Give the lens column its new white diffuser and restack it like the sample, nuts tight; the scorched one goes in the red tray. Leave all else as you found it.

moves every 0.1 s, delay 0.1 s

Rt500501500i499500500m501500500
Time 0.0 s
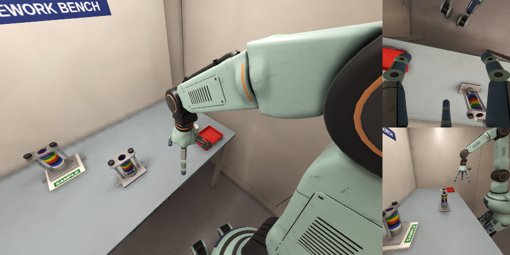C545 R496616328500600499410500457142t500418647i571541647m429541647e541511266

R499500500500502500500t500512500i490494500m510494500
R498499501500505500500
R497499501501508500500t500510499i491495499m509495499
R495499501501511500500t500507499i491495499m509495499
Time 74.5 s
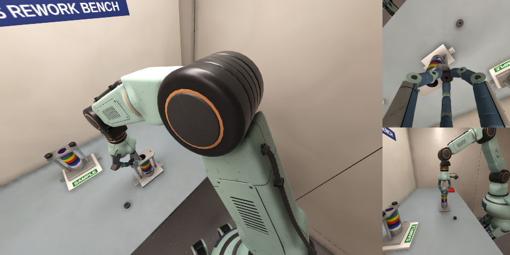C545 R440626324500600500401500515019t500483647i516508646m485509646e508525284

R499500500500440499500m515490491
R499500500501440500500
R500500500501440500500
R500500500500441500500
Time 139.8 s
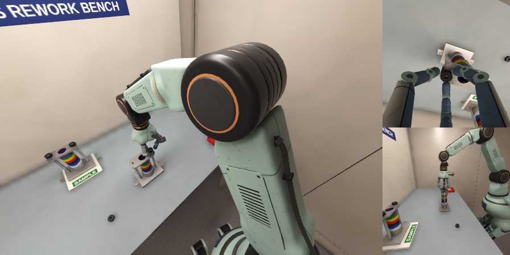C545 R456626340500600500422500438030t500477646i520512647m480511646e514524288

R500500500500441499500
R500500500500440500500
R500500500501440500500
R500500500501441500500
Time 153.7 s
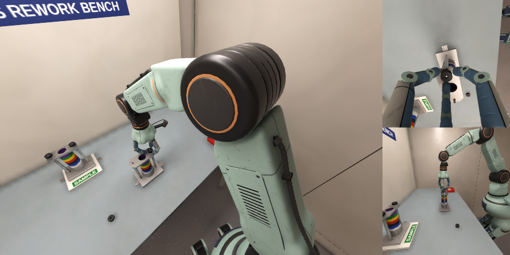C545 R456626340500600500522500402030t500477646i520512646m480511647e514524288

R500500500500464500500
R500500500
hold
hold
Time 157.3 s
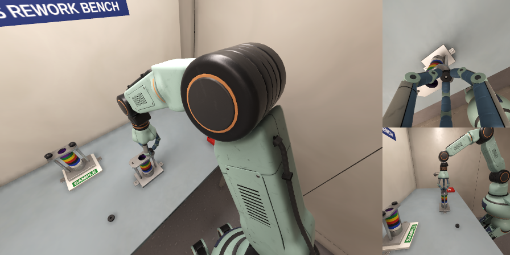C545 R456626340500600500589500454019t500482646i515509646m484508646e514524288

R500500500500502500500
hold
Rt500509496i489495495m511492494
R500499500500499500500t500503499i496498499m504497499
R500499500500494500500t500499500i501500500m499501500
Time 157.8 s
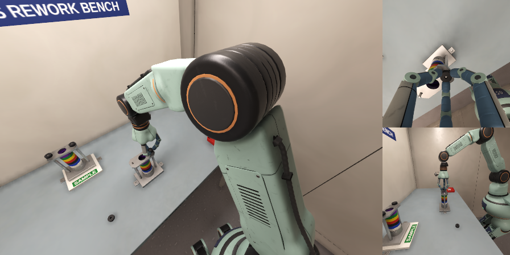C545 R456626340500600500588500453019t500482646i515509646m484508646e514524288

R500499500501473500500t500497500i503501500m497501500
R500499500501452499500i503501499m498501499
R500500499500443499500t500498500
R500501500500441500500i501501500m499501500
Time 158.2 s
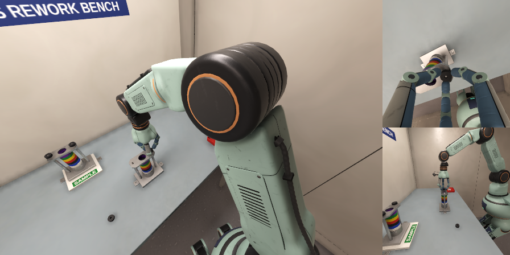C545 R456626340500600500599500490025t500479646i517510646m482509646e514524288

R500500500500441500500t500499500i501501501m499502500
R500499500500441500500t500499500i501501501
R500500500500441500500t500499500
R500501500501440499500t500499500i501501500
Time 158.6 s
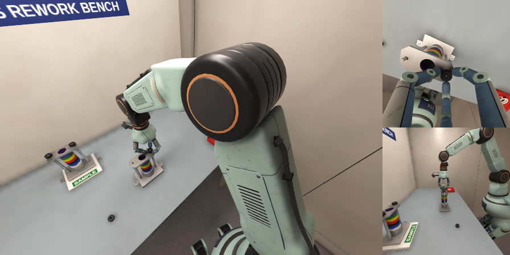C545 R456626339500600500571500570028t500478646i519511646m481511646e514524288

R500500500501440499500
R500500500500441500500
R500500501500441500500
R500500500500440499500
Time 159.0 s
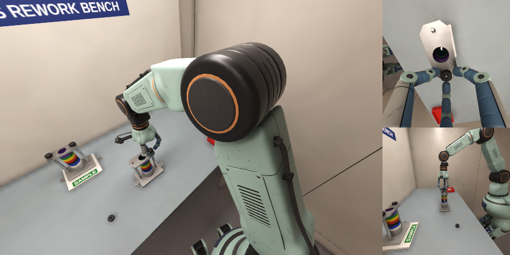C545 R456626340500600500489500599029t500477646i520512646m481511646e514524288

R500500500500440499500
R500500500500440500500
R500500500500442500500
R500500500501440500500
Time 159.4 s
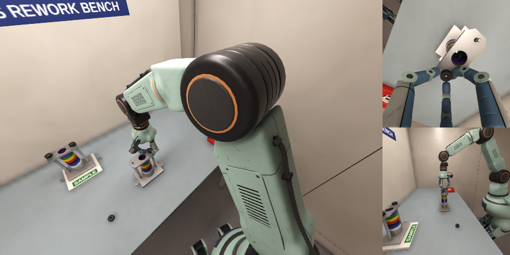C545 R456626340500600500410500543030t500477646i520512646m481511646e514524288

R500500500501440500500
R500500500500441499500
R500500500500441499500
R500500500501441500500
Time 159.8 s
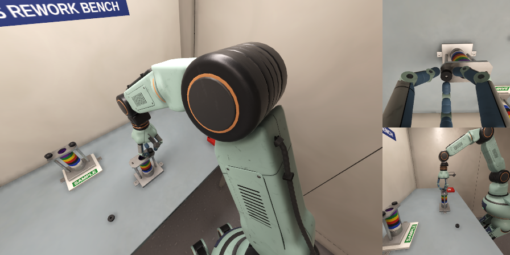C545 R456626340500600500410500457030t500477646i520512646m481511646e514524289

R500500500501440500500
R500500500500440499500
R500500500500441499500
R500500500500440500500
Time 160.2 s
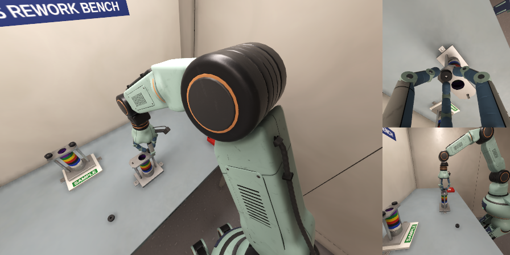C545 R456626340500600500478500403030t500477646i520512646m481511646e514524289

R500500500501440500500
R500500500501445500500
R500500499500466500500
R500500500500488500500
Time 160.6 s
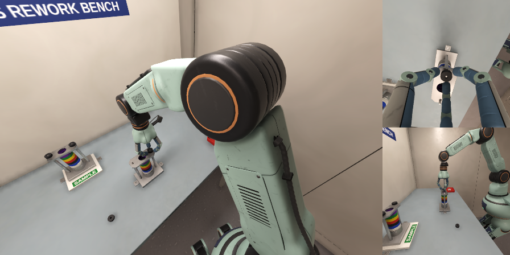C545 R456626340500600500557500418030t500477646i520512646m481511646e514524288

hold
hold
Rt500504500i496498500m503498500
R500501500500501500500
R500501500500502500500t500504500i496498500m503498500
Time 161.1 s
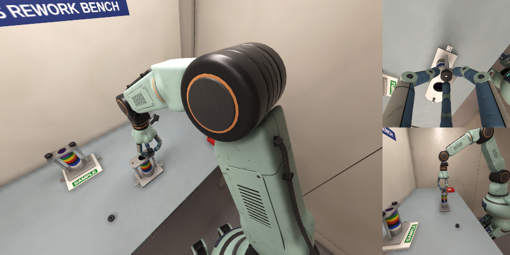C545 R456626340500600500560500420026t500479646i518511646m482511646e514524288

R500500500500506500500t500504500i496497500m503498500
R500500500500525500500t500499500i499499500m503498500
R500500500500546500500t500503498i495497497m505497497
R500501500499555500500t500509496i488494494m510493494
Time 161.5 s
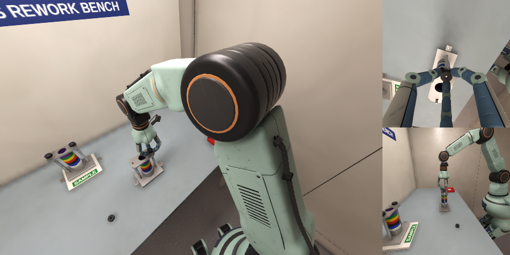C545 R456626340500600500545500411022t500481647i517509647m484510647e514524288

R500500500499558501500t500513494i484492491m514490491
R500500500500558501500
R500500500500558500500
R500499500499558500500i485493492
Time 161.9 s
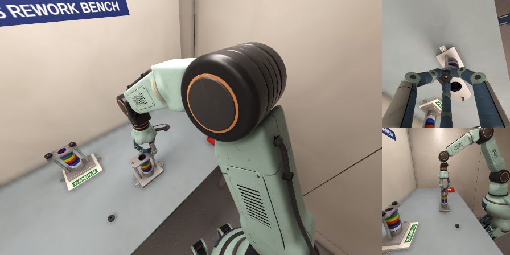C545 R456626339500600500463500407019t500483646i515508646m485509645e514524288

R500500500499558500500
R500500500500558500500
R500499500500557500500
R500499500500557501500
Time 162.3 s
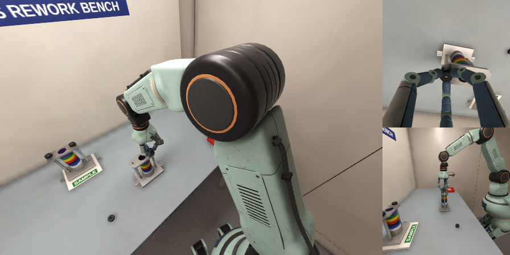C545 R456626339500600500402500479019t500483646i515508646m485509645e514524288

R500500500500556501500
R500500500500548500500
R500499501499538500500
R500499501499534501500
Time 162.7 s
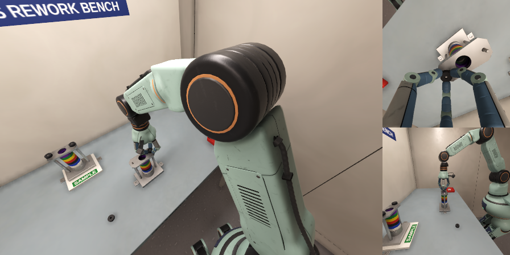C545 R456626339500600500415500552019t500483646i515508646m485509645e514524289

R500500500500533501500
R500500500500533500500i484495492m512489493
R500499500500533500500
R500499500500533500500
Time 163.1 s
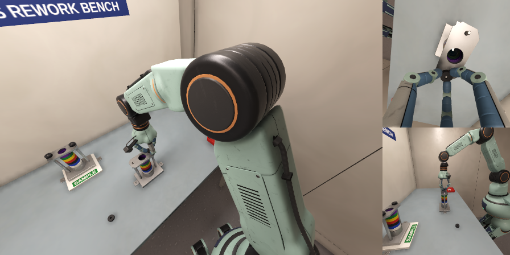C545 R456626340500600500450500586019t500482646i516507646m486510645e514524289

R500500500500532500500
R500500500500524500500i483497492m511486492
R500499500500515500500
R501499500500512500500i482499492m510484492
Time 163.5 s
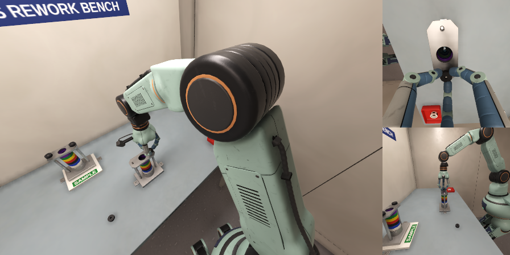C545 R456626339500600500488500599019t500483646i516506646m486512646e514524288

R501500500500511500500
R500500500500511501500i481500492m509483492
R500500500500511501500
R500500500500511500500
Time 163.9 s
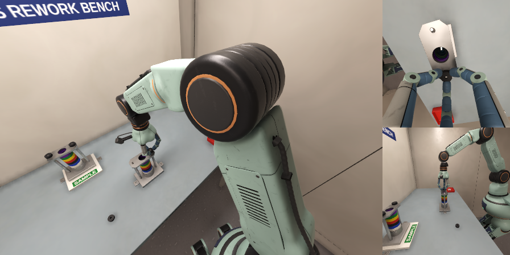C545 R456626340500600500502500600019t500483646i516507646m485510646e514524288

R500500500500511500500
R501500500500511500500i485495493m513490492
R501499500500511500500
R501499500500511500500i486494493m515491492
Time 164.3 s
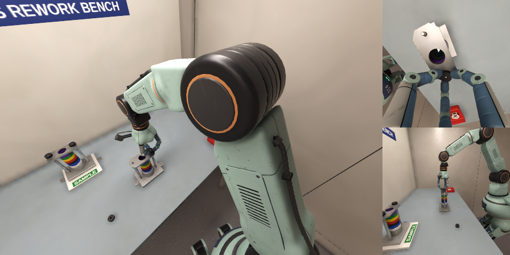C545 R456626340500600500520500598019t500483646i513510646m483507646e514524288

R501500500500513500500
R501500500500520500500
R500500500500527500500
R500500500500523500500
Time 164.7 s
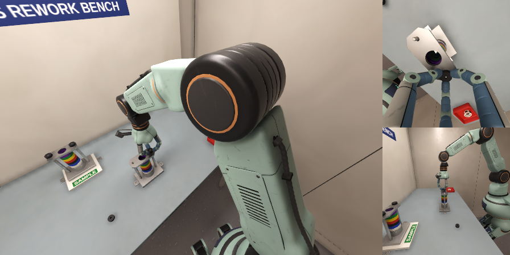C545 R456626340500600500540500592019t500483646i514509646m484508646e514524288

R500500500500516500500
R500500500500512500500
R500500500500511500500
R500500500500511500500
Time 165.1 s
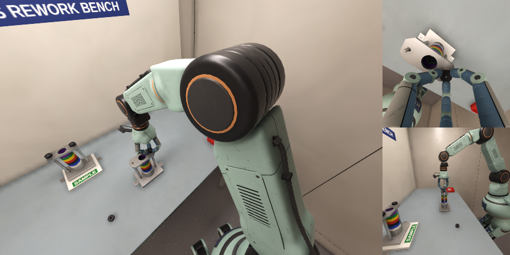C545 R456626340500600500565500576019t500483646i515508646m485509646e514524288

R500500500500511500500
R500500500500511500500
R500500500500511501500
R500500500500511501500m511487492
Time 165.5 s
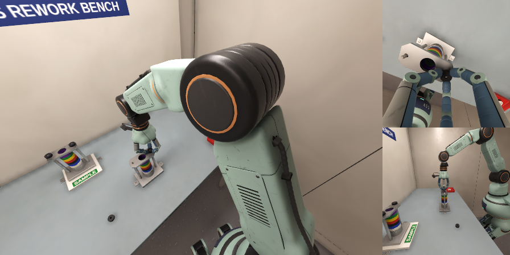C545 R456626340500600500575499566019t500483646i515508646m485510646e514524288

R500500500500499500500
hold
Ri483497492
hold
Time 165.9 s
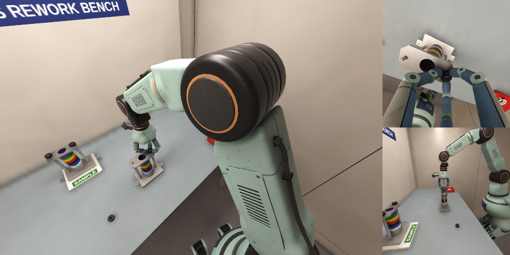C545 R456626340500600500577500564019t500483646i515508646m485509646e514524288

hold
R500500500500500500500t500509496i487496494m510491494
Rt500503499i495499498m504496498
Rt500499500i501500500m499500500
R500499500t500497500i502502500m497501500
R499495499t500495500i503503500m496502500
R498489497500498500500t500490500i508506500m491504500
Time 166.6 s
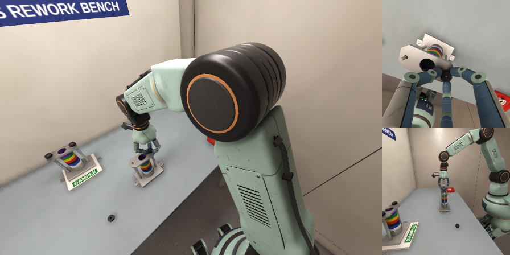C545 R456626340500600500577500564023t500480646i517508646m484511646e514524288

R495482491500490500500t500492500
R490479483500482500500
R484484474500474500500
R480494468500468499500
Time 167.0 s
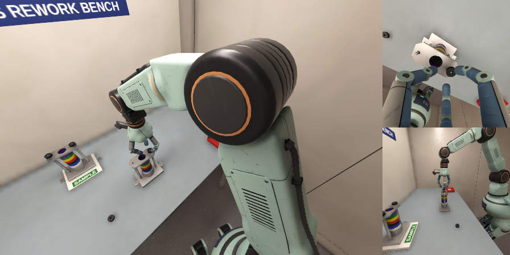C545 R452618334500600501563500578041t500471646i525514646m475514646e516521284

R479502466500465499500
R479507466500464500500
R479511466500464500500
R478515466500464500500
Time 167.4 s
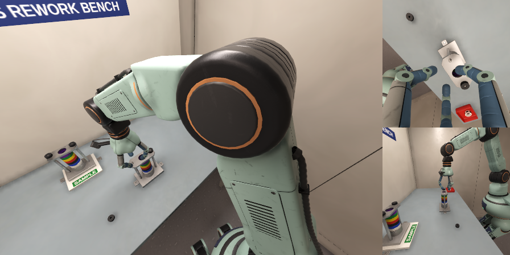C545 R443620320500600501515499599042t500471646i525514646m475515646e512521280

R478518466499464500500
R479520466499465500500
R479523466500465500500
R478527465500465500500t500500501m500500501
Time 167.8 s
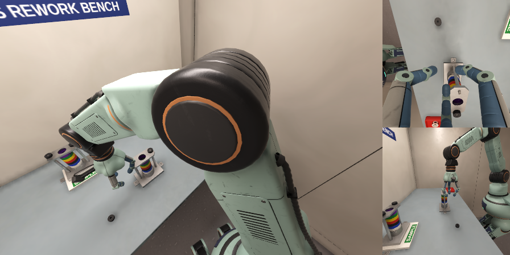C545 R434628304500600501461499592042t500471646i525514646m475515646e504524277

R479530466499465501500
R479534467499465501500
R481537470500469500500
R484538474500473500500
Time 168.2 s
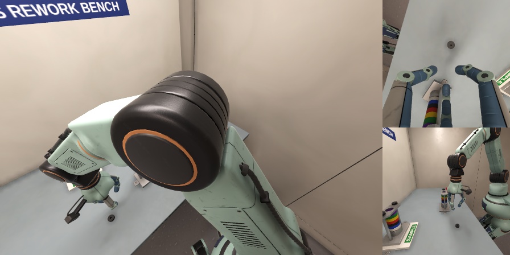C545 R425642290500600500420500560042t500471647i525514646m475515647e493531274

R489536482500480501500
R493531489500488501500
R497521495500495500500
R499512498
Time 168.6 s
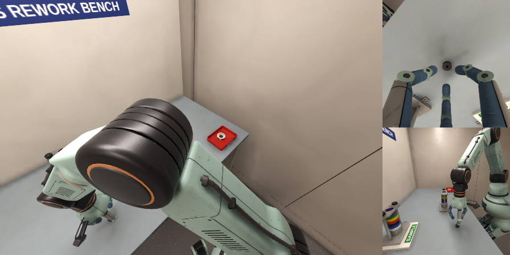C545 R420656283500600500407500538042t500471647i525514646m475515647e485537274

R500505500
hold
hold
hold
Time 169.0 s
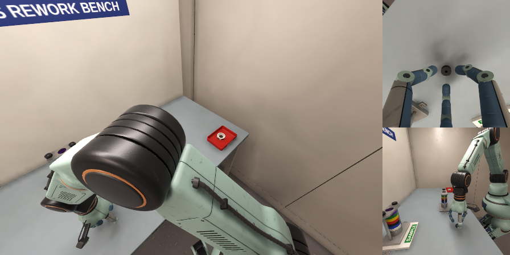C545 R420658283500600500407500537042t500471647i525514646m475515647e485538274

R500503500t500503499i498499500m503498499
R500507500t500507498i492496498m509495497
R500511500t500503499i497499499m504498499
R500514500t500506498i492496497m508495497
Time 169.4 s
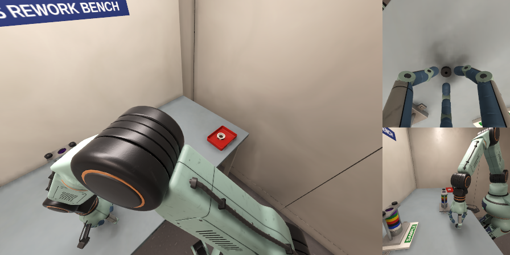C545 R420661283500600500407500538031t500476646i521512645m480511645e484539274

R501512500t500498501i502501501m497502501
R500508500
hold
R500502500m498501501
